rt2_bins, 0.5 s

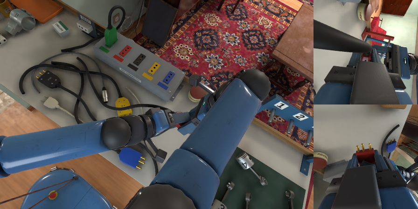R 626 -209 979, -28 24 -93, -96 -12 26, 49. L 629 -190 976, 77 -50 -39, 30 -25 92, 34. Camera 392 -179 1485, 40 14 -90, 58 -80 13

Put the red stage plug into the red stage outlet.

0 128 128 128 128 128 128 157 128 128 128 128 128 128 234
